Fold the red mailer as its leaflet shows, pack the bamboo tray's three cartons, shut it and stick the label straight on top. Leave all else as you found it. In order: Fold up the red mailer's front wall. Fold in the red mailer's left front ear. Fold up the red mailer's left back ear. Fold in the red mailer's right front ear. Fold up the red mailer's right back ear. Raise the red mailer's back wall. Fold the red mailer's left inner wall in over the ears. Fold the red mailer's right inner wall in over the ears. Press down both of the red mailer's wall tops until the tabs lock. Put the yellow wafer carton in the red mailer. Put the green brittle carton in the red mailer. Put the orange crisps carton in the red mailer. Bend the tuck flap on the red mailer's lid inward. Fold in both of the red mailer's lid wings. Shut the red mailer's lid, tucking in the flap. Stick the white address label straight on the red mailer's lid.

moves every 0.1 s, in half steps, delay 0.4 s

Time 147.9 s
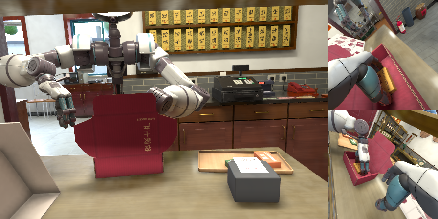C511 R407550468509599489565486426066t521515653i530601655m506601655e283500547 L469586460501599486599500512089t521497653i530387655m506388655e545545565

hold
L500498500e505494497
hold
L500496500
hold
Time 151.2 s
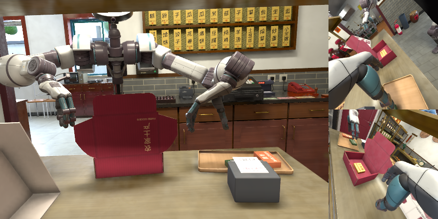C511 R407550468509599489565486426066t521515653i530601655m506601655e283501547 L546557464500599486599502510113t521509653i530375655m506375655e572523579

L548528475
L539528479
L523518488
L505506495
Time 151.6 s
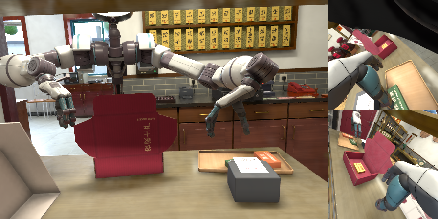C511 R407550468509599489565486426066t521515653i530601655m506601655e283500547 L561559456500599486599502510113t521509653i530375655m506375655e566517567

hold
hold
L506530499500498498500t500499500i500501500m500501500
L513560497i499500500m501500500
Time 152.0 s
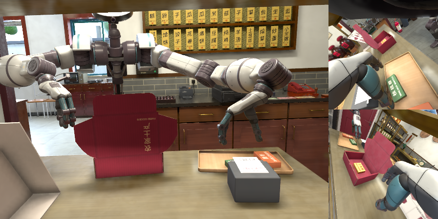C511 R407550468509599489565486426066t521515653i530601655m506601655e283501547 L570565451500599486599502510113t521509653i530375655m506375655e561513560

L511572496500498500500t500495501i500502501m500501500
L507560495500498500500t500499500i500502500m500502500
L504550499t500498501i500502500m500501500
L500542502t500495501i500503500m500502500
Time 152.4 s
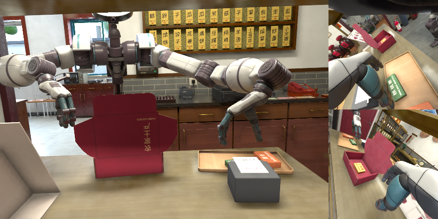C511 R407550468509599489565486426066t521515653i530601655m506601655e283500547 L571566451501599486599500511113t521508653i530375655m506375655e561514560

L498536502t500501499i500499499m500501500
L500530500t500501500i500499500
L502530500t501496501i500501500m500501500
Lt501498500i500500499m500500499
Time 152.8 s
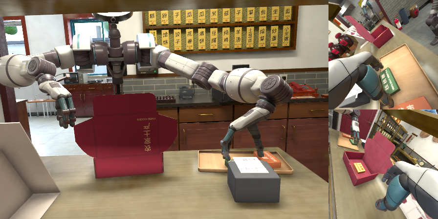C511 R407550468509599489565486426066t521515653i530601655m506601655e283501547 L573580450501599487599501512108t521506654i530378655m506377655e556516557

Li500500499m500500499
Lt502496500m500499500
L507520504
L505510503t502495501
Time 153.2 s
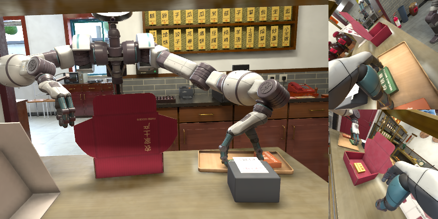C511 R406550469510599489565485426066t521515653i530601655m506601655e283500547 L572583450504599486599498512111t520509653i530377655m506377655e555517556

L502502502t502495501m500501500e502492498
L498502502t503495502
L496506501t503494502
L494510501t503494502
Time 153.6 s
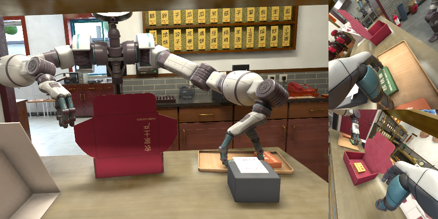C511 R406550468510599489565486426066t521515653i530601655m506601655e283501547 L572583450506599487599496513111t520509652i530377654m506377654e555518557

L496514499
L498518500t504492502
L500522500t504490502
hold
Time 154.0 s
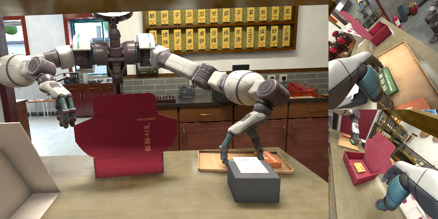C511 R407550468509599489565486426066t521515653i530601655m506601655e283501547 L572583450504599487599497512111t520509652i530377654m506378654e557517558

L500522502t504488502
Lt504487503
Lt505486503
L500518500t505485503
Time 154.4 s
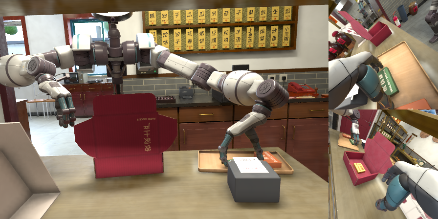C511 R407550468509599489565486426066t521515653i530601655m506601655e283500547 L571583450505599486599497512113t520511652i530377654m506378654e556517557

L500506500t505485503
L500492502t505484503
L498486500t505485503
L498486500t503493501
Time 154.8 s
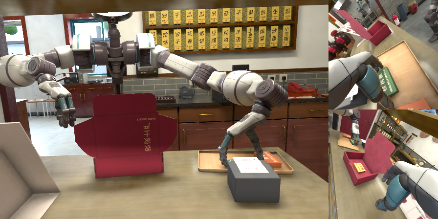C511 R407550468509599489565486426066t521515653i530601655m506601655e283501547 L571584450506599486599496512112t520511652i530377654m506378654e556518558

Lt498507499
Lt497511498
L500502502t497511498
L500508500t498506499
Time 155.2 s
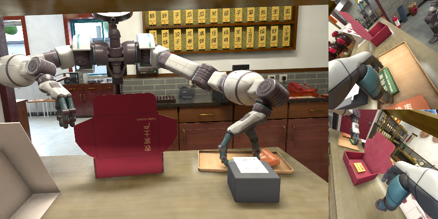C511 R407550468509599489565486426066t521515653i530601655m506601655e283501547 L571583450504599487599497512100t524498655i530377654m506378654e557518558

L500514500
L500518500
L500520500
L500522500
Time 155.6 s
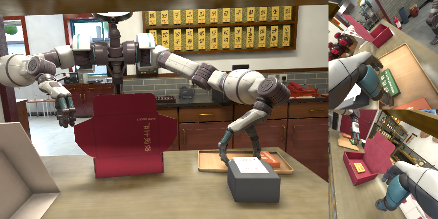C511 R407549468509599489565486426066t521515653i530601655m506601655e283500547 L571581450502599486599500512106t523504654i530377654m506378654e557517558

L500516500
hold
hold
L500500502
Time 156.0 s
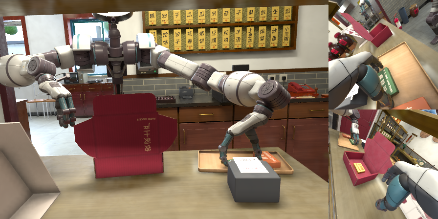C511 R407550468509599489565486426066t521515653i530601655m506601655e283500547 L571584450501599486599500512108t522507653i530377654m506378654e556518557

hold
hold
Lt500499500i500504501m500502501
Lt500496500i500507501m500505501
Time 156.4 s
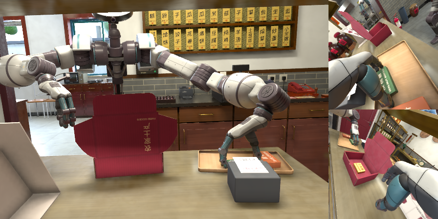C511 R407550468509599489565486426066t521515653i530601655m506601655e283500547 L571586450501599486599500512109t522507653i530377654m506378654e555518556

Lt500496500m500505500
Lt500496500i500504500
Lt500496500i500498500m500504500
Lt500501500m500505500
